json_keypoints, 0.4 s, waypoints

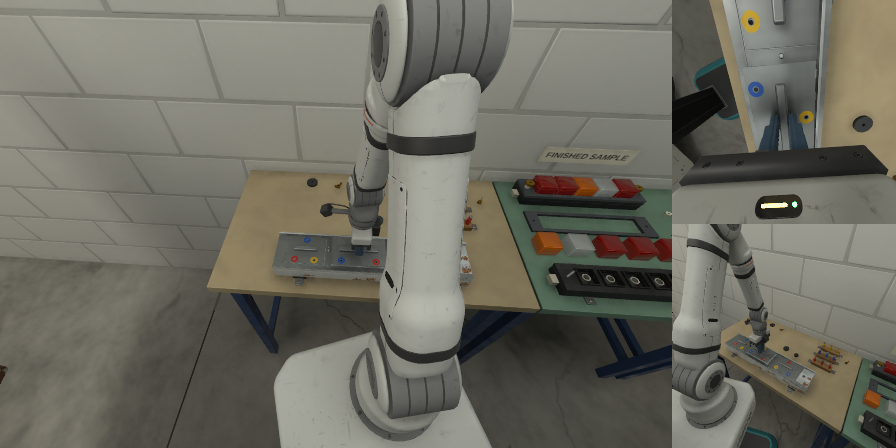R 400 -47 91, 0 0 -100, 95 -32 0, 13. Base. Head -15 52. Camera -3 130 747, 60 -17 -78, -27 -96 0
{"arm": {"points": [400.2, -46.7, 210.6, 383.9, -41.6, 90.7, 415.7, -52.2, 90.6]}, "base": [0.0, 0.0, 0.000], "head": [-0.269, 0.901]}

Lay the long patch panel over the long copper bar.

{"arm": {"points": [400.1, -47.9, 209.9, 390.3, -44.9, 89.9, 409.7, -51.3, 89.9]}, "base": [0.1, 0.0, -0.001], "head": [-0.268, 0.901]}
